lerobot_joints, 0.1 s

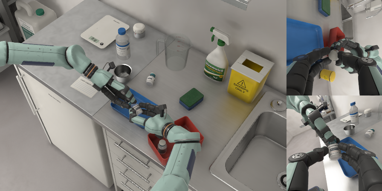R joints 28 51 31 80 18 61 -13, 729 -86 126, 19 92 -34, 86 -32 -39, 28, tips 0 -26 176, 15 19 178, -15 29 178. L joints 11 50 28 79 13 48 65, 738 -37 139, 18 -85 -50, -4 -52 86, 16, tips 0 19 176, 15 -19 178, -15 -19 178. Torso joints 504. Camera 150 -604 1202, 47 40 -78, 63 -78 -2
{"right_j1.pos": 28.0, "right_j2.pos": 51.4, "right_j3.pos": 31.2, "right_j4.pos": 80.1, "right_j5.pos": 17.8, "right_j6.pos": 61.5, "right_j7.pos": -12.8, "right_grip.pos": 18, "right_thumb_x.pos": 0.0, "right_thumb_y.pos": -25.9, "right_thumb_z.pos": 175.8, "right_index_x.pos": 15.2, "right_index_y.pos": 19.3, "right_index_z.pos": 177.7, "right_middle_x.pos": -15.2, "right_middle_y.pos": 29.3, "right_middle_z.pos": 177.9, "left_j1.pos": 11.4, "left_j2.pos": 50.4, "left_j3.pos": 27.5, "left_j4.pos": 79.2, "left_j5.pos": 13.1, "left_j6.pos": 48.0, "left_j7.pos": 65.3, "left_grip.pos": 10, "left_thumb_x.pos": 0.0, "left_thumb_y.pos": 19.2, "left_thumb_z.pos": 175.8, "left_index_x.pos": 15.2, "left_index_y.pos": -19.1, "left_index_z.pos": 177.5, "left_middle_x.pos": -15.2, "left_middle_y.pos": -18.7, "left_middle_z.pos": 177.6, "t1.pos": 503.8}

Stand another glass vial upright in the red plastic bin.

{"right_j1.pos": 28.0, "right_j2.pos": 51.5, "right_j3.pos": 31.2, "right_j4.pos": 80.2, "right_j5.pos": 17.9, "right_j6.pos": 61.4, "right_j7.pos": -12.8, "right_grip.pos": 9, "right_thumb_x.pos": 0.0, "right_thumb_y.pos": -22.4, "right_thumb_z.pos": 175.3, "right_index_x.pos": 15.2, "right_index_y.pos": 16.3, "right_index_z.pos": 177.2, "right_middle_x.pos": -15.2, "right_middle_y.pos": 26.3, "right_middle_z.pos": 177.4, "left_j1.pos": 11.6, "left_j2.pos": 50.5, "left_j3.pos": 27.7, "left_j4.pos": 79.3, "left_j5.pos": 13.4, "left_j6.pos": 47.8, "left_j7.pos": 65.2, "left_grip.pos": 0, "left_thumb_x.pos": 0.0, "left_thumb_y.pos": 10.6, "left_thumb_z.pos": 172.5, "left_index_x.pos": 15.2, "left_index_y.pos": -11.5, "left_index_z.pos": 174.9, "left_middle_x.pos": -15.2, "left_middle_y.pos": -10.0, "left_middle_z.pos": 174.6, "t1.pos": 503.8}
